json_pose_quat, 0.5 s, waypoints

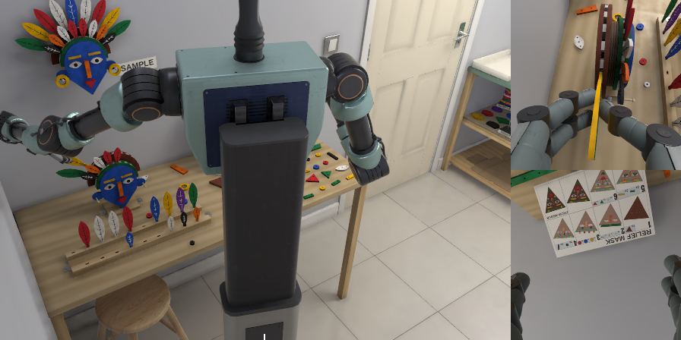R 527 -238 1225, 77 19 -60, -15 98 12, 126, tips 0 -75 146, 12 74 147, -12 74 147. L 520 538 1043, 29 -55 -78, -92 -39 -7, 0, tips 0 9 145, 12 -6 146, -12 -7 146. Base. Camera -938 203 1979, 79 -18 -58, -21 -98 1
{"right": {"position": [0.527, -0.238, 1.225], "rotation": [0.436, -0.042, 0.895, 0.086], "gripper": 0.126, "thumb": [0.000, -0.075, 0.146], "index": [0.012, 0.074, 0.147], "middle": [-0.012, 0.074, 0.147]}, "left": {"position": [0.520, 0.538, 1.043], "rotation": [0.155, 0.782, -0.529, 0.291], "gripper": 0.000, "thumb": [0.000, 0.009, 0.145], "index": [0.012, -0.006, 0.146], "middle": [-0.012, -0.007, 0.146]}, "base": [0.000, 0.000, 0.000]}

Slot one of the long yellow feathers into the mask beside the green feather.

{"right": {"position": [0.526, -0.238, 1.225]}, "left": {"position": [0.522, 0.532, 1.038], "thumb": [0.000, -0.011, 0.134], "index": [0.012, 0.009, 0.138], "middle": [-0.012, 0.008, 0.139]}}
